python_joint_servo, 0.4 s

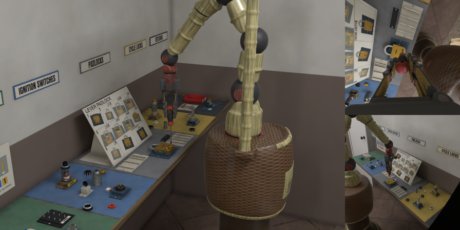R joints 7 -7 30 119 0 38 -118, 412 -47 201, -1 0 -100, -93 -36 1, 31. Torso joints 258. Base. Camera -412 1736 892, 39 -86 -34, -91 -41 0
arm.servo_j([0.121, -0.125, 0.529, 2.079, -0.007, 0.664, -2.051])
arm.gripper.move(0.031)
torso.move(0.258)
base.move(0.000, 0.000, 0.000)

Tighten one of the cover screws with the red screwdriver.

arm.servo_j([0.128, -0.124, 0.533, 2.077, 0.000, 0.662, -1.451])
arm.gripper.move(0.022)
